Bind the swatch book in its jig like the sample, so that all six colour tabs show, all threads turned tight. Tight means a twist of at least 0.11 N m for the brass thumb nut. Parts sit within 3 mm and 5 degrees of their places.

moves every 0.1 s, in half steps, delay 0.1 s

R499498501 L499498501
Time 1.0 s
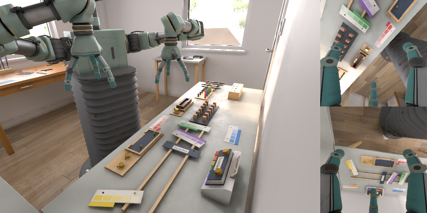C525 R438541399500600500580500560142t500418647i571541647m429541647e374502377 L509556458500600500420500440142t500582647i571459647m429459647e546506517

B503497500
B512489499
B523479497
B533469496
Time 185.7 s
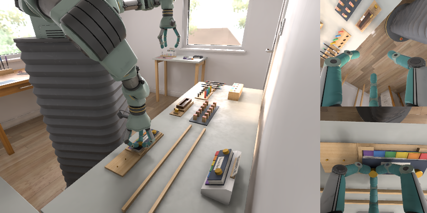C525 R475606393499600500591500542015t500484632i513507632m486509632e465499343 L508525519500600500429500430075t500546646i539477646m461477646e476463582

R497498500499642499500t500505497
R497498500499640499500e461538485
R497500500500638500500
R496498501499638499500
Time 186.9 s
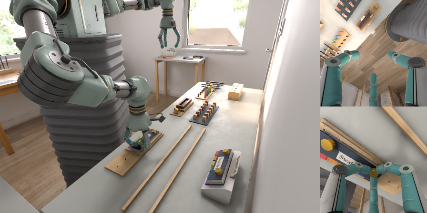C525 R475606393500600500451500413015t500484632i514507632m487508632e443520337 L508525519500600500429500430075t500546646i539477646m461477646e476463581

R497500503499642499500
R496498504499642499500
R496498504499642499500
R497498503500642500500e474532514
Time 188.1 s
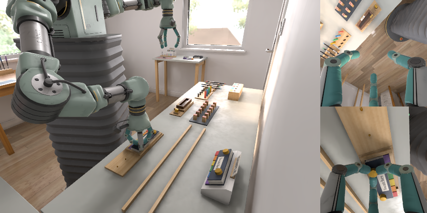C525 R475606393500600500490500600015t500484632i512507632m486507632e432531339 L508525519500600500429500430075t500546646i539477646m461477646e476463581

R497498500499640499500e504500501
R497498500500620500500e504502501
R497498500500592500500e503500500
R497498500500556500500
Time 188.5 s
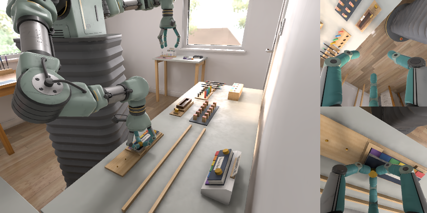C525 R475606393500600500563500578015t500484632i512507632m485507632e433531339 L508525519500600500429500430075t500546646i539477646m461477646e476463581

hold
hold
R497498500500502500500
hold
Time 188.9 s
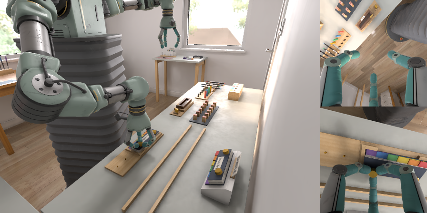C525 R475606393500600500576500565015t500484632i512508632m485507632e432531339 L508525519500600500429500430075t500546646i539477646m461477646e476463581

Rt500504498i495498497m507495495
Rt500502499i498499499m503498498
R497496500500496500500t500499500i501500500m499500500
R497496500500480500500t500498500i502501500m499501500
R497496500500458500500t500496500i503502500m498501500
R499496499500422500500
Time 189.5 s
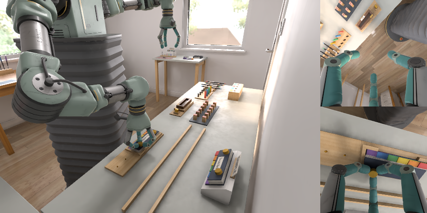C525 R475606393500600500572500569019t500482632i514508632m484509633e433530339 L508525519500600500429500430075t500546646i539477646m461477646e476463581

R499498499500390500500t500498500m498501500
R500498500501368499500e538462490
R500498500503360500500i502501500
R500496500501358501500m500501499
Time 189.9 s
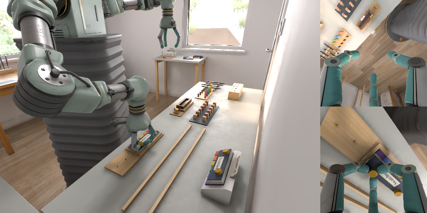C525 R475606393500600500527500596023t500480632i515510632m482509633e437526338 L508525519500600500429500430075t500546646i539477646m461477646e476463581

R499496499500358500500
R497496500500358500500m501501500
R497498500500358500500e541460499
R497498500500358500500
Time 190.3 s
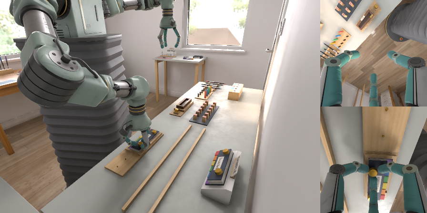C525 R475606393500600500437500578025t500480632i517510632m482510632e443520337 L508525519500600500429500430075t500546646i539477646m461477646e476463581

R499498499500358500500
R500498500501358501500
R500498500501356501500e545458509
R500496500501356501500
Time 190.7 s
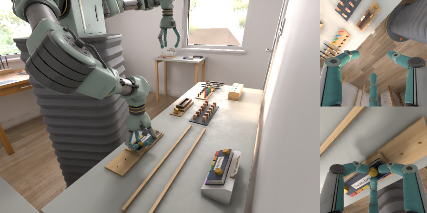C525 R475606393500600500400500505025t500480632i517510632m482511633e450513337 L508525519500600500429500430075t500546646i539477646m461477646e476463581

R499496499500358500500
R497496500500358500500e548456517
R497498500500358500500i501500501
R497498500500358500500
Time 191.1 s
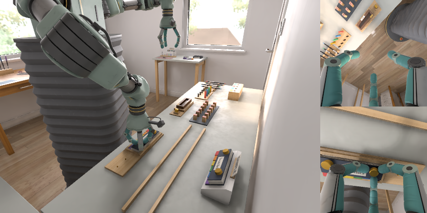C525 R475606393500600500430500428025t500480632i517510632m482511633e457506339 L508525519500600500429500430075t500546646i539477646m461477646e476463581

R499498499501358501500
R499496499501360501500e537466523
R499496499501362501500e520484514
R497498500500364500500e511492509
